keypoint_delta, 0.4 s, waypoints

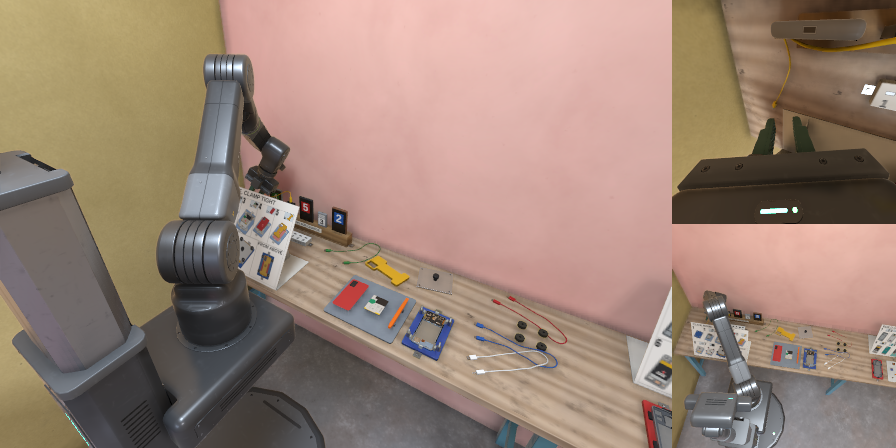R -307 584 1120, -49 87 5, 80 47 -39, 24. Base. Camera 711, 1 52 85, 100 -2 0

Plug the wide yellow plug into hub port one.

R443534538498500454487482428 B500500500
